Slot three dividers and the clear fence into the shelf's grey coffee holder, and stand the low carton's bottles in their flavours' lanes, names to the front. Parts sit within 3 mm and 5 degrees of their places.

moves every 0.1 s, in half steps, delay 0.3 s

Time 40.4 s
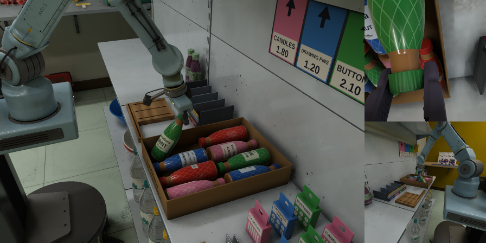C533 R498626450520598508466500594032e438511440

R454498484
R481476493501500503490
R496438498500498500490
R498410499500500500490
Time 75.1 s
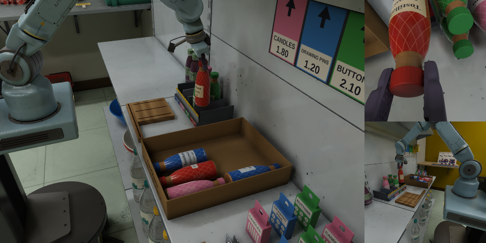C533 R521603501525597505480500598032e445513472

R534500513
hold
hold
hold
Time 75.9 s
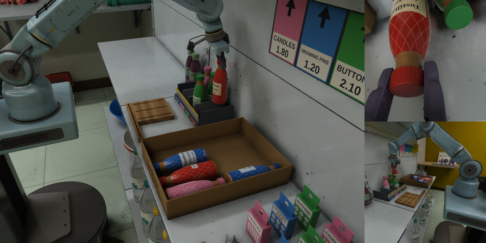C533 R535604506526596505480500598032e453522475

R500558500
R500552500
R500540500
R500528500
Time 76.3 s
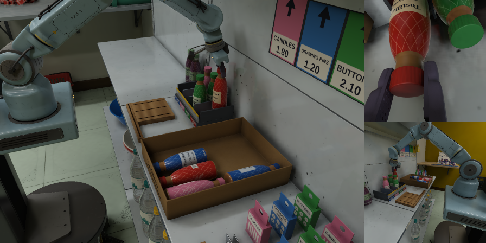C533 R535616506526596505481500598032e456527476

R500512500
R498502499
hold
hold
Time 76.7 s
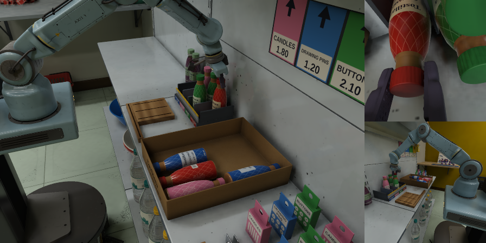C533 R535624506526596505481500598032e458530477

R500504500500500500510
hold
hold
hold
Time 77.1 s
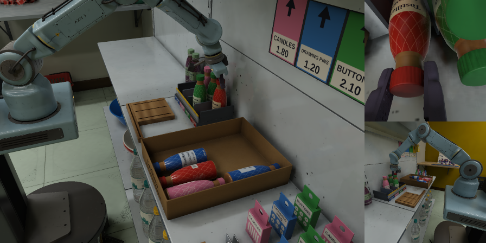C533 R535624506526596505481500598032e458530477

R498494499
R495474502
R493452496
R502448465495498497500e483472476
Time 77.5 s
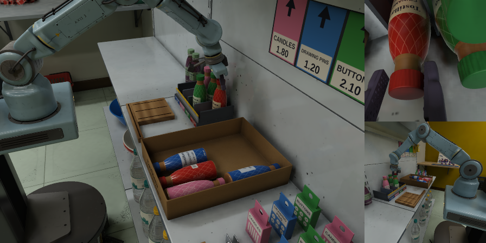C533 R535624506526596505481500598042e458530477

R515460427490496497500
R525478398488496496500
R530492387487494495500
R532500384488494494500
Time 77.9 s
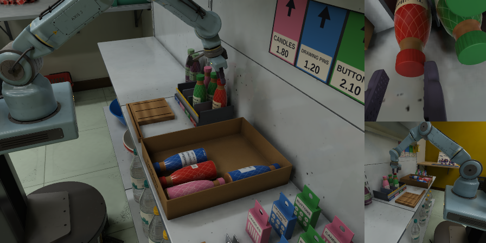C533 R535615501527596503480503598042e455525472

R531500386488494494500
R530500383486494493500
R530504383486494493500
R531516386486494493500
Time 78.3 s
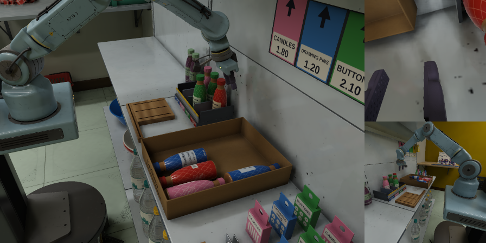C533 R541613480530595496476511597042e456525465

R530534392486494493500
R527558406486494493500
R525576416486494493500
R523586424486494493500
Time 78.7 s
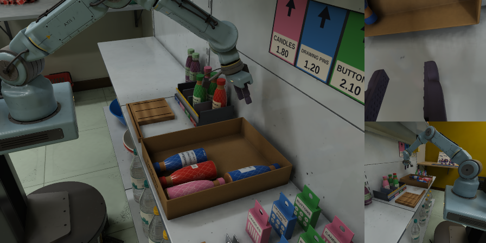C533 R548615454536593488473523593042e457529454

R521586428488494492500
R517574439490494493500
R513558453491496495500
R507530477
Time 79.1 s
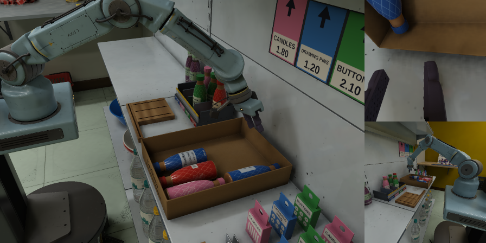C533 R554633433542588479469535588042e465545446

R502510492
hold
hold
R521518502
